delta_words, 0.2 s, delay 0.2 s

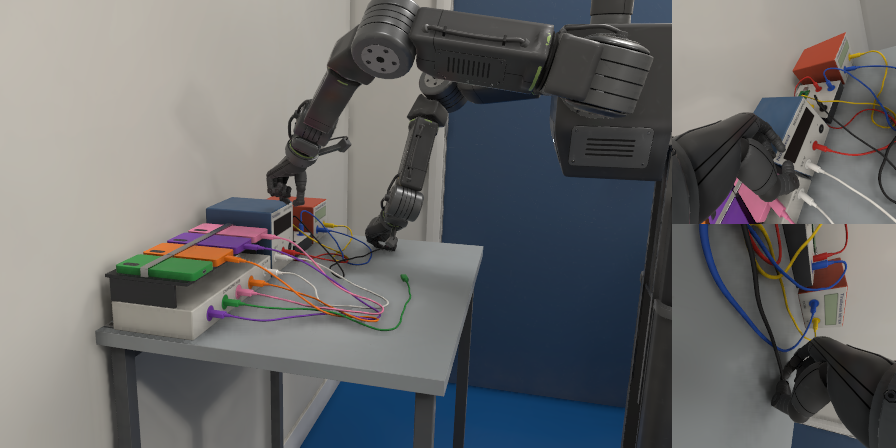R 125 433 1515, 34 79 51, -81 -3 58, 0, tips 15 31 90, 16 47 91, 6 37 55, -8 35 49, -18 34 44. L -90 282 1295, 0 100 0, 65 0 -76, 7, tips 15 -26 90, 15 -53 92, 5 -37 62, -8 -34 55, -18 -33 50. Base. Camera 1255, 0 24 97, 100 -1 0

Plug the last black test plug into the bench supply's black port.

R left 2 up 29 near 6 ccw 7t500502499i500497499m500500500r499501500l500500501 L left 44 up 41 away 7 cw 9 close 1t500500500i500500500m500500500r500500500l500500500 B500500500
